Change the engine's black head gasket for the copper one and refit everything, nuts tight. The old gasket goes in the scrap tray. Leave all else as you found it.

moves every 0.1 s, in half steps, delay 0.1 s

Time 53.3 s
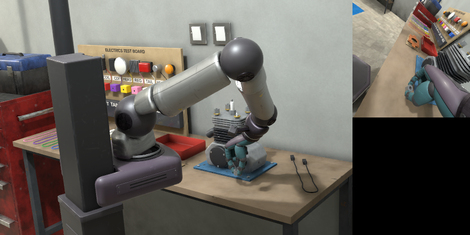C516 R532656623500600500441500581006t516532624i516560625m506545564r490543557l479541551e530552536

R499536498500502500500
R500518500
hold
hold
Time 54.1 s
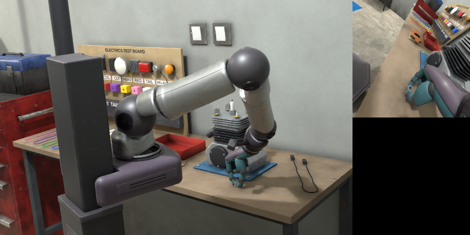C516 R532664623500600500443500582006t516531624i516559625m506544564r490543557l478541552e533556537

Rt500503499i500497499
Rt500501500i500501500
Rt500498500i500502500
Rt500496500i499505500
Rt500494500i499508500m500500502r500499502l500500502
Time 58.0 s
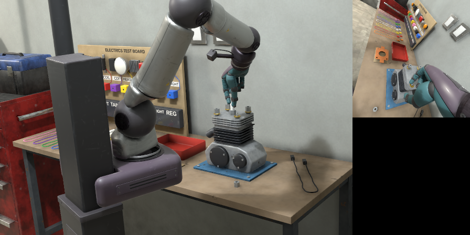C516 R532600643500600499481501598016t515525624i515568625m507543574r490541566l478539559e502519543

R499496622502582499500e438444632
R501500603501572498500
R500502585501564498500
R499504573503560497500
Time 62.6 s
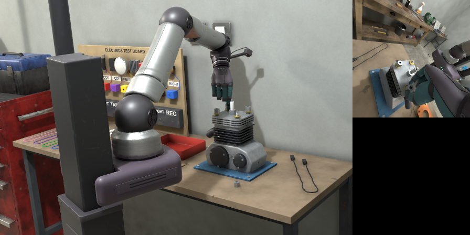C516 R533613680500600500497500400007t515532625i515563625m507543574r490541566l478539559e492535634

Rt500507498i501494498m499501499r500500499
Rt501515495i502486495m500500497r500500497l500500497
R499498496500492500500t502522492i504479492l501500497
R499498496500456500500t502521492m500500497r499500497
R499498496500414500500t502521492m500500497r499500497l501501498
R499498496500378500500m500500497l501501498
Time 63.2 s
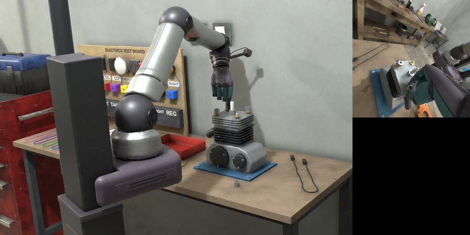C516 R533613680500600500502500400003t515534624i517560625m507543571r490541563l479539557e491534633

R501498496499362498500t504521492m500500497r500500497l500500498
R501498496499356498500m500500497l500500498e464424420
R501498496500356500500m500500497r500501497l500500498
R501498498500356500500
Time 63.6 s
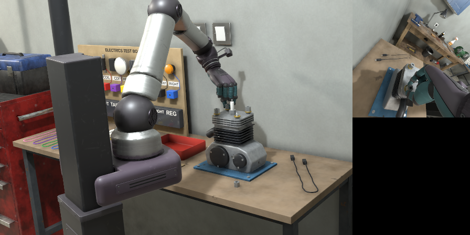C516 R533613680500600500565500424003t514534624i518560625m507543567r490540560l479540554e484523625

R501498498500356500500t505521492i501482493m500501498r500501497l500501498
R501498498502356499500
R499498496502358499500i502484494m500501498r500501498
R499498496502366499500t503520493i502484494l500501499
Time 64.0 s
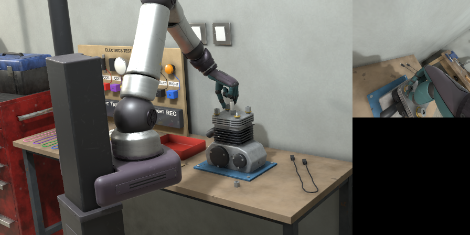C516 R533613680499600499600501494004t516533624i516559625m507544564r490542557l478541552e481513609

R499498498502376499500i502485494r500501499
R499500498502388499500t502518493
R501500498502398499500e576506428
R501500498502406499500i503483494
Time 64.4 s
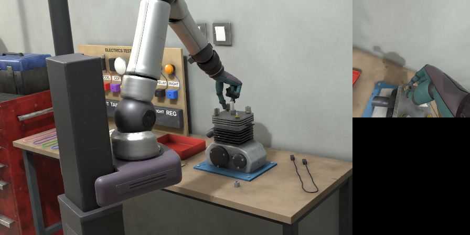C516 R533613680500600499580501560004t517534624i516561625m507545563r490542556l478542551e484509596

R501500498502410501500t501520493i503480493
R500500500503404503500
R500498500501396504500i504480492
R502496499503384503500e703652399
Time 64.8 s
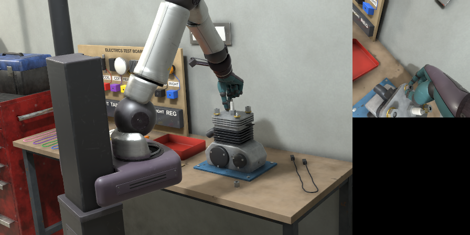C516 R533613680501600498539501592003t516534624i515561625m507545563r490543556l478542551e501513584

R501496498503372503500i503482493
R501496498503362505500
R501496498503358503500t505522492
R501496498501356504500
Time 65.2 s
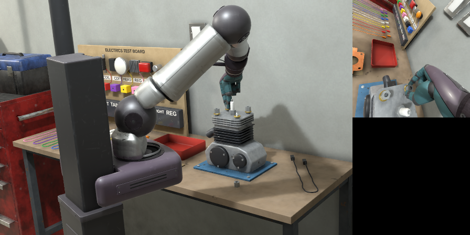C516 R533613681502600499474502596004t515533624i516560624m507545563r490543556l478542551e531537571

R499498498501356504500t503521492
R498498499499354504500
R497498497497354505500t500519493i503483494e502578646
R497498497497382503500
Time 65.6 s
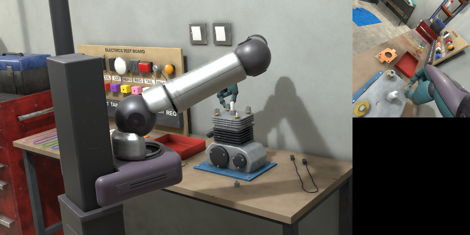C516 R533613681502600501413501550003t518534624i516560625m507545563r490543556l478542551e542558583

R497498497497424503500
Rt499517494i503484494
R499498496
Rt499516494
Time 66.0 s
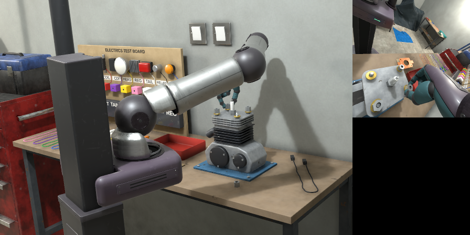C516 R533613681501600501400501500004t518534624i516561625m507545563r490543556l478542551e541564598

Ri502485494
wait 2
Rt501519493i503482493
Rt501521492i503481492
hold
Ri504480492
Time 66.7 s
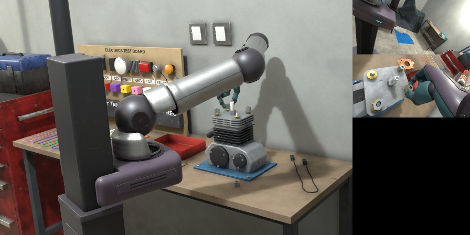C516 R533613681500600500400500499004t516534624i516560625m507545563r490543556l478542551e541565599

hold
hold
Rt501515495i501486495
R499498496500502500500t501504499i499496499
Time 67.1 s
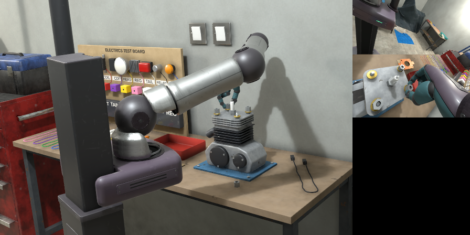C516 R533613681500600500400500499003t515534624i518560625m507545563r490543556l478542551e541565599

R499498496500506500500t501499500i499501500
R499498498500518500500t501497500i499503500
R499498498500554500500t502495500i500505500
R499498498502594499500i500504500e516474403
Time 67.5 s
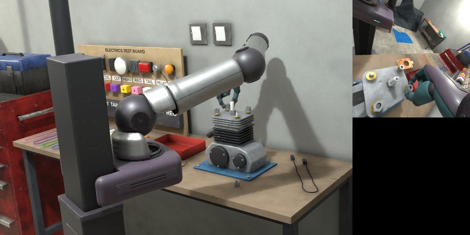C516 R533613681500600500400500504008t515531624i517563625m507545563r490543556l478542551e541565598

R501498496502624499500t501496500i500501500m500500501r500500501l500500501
R499496496502638499500t499497500i499501500m500499506r500500503l500498504
R499498496502642501500i499501500m500498507r500499504l500499503
R499498496502644501500i499502500m500499507r500498507l500499504
